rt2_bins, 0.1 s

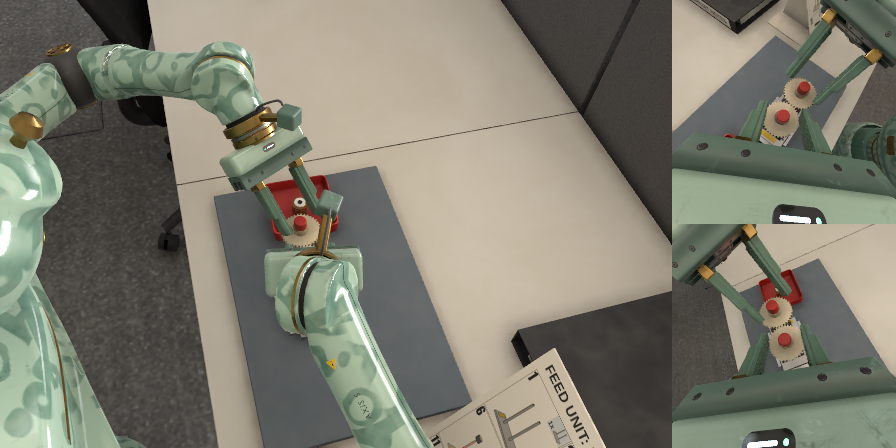R 510 2 178, 36 61 -70, 86 -51 0, 45. L 530 59 179, 8 -71 -70, -99 -11 -1, 45. Camera 264 -371 866, 35 46 -81, 82 -57 3

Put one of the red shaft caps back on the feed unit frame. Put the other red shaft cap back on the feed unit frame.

0 124 121 134 128 128 128 151 127 136 134 128 128 128 151
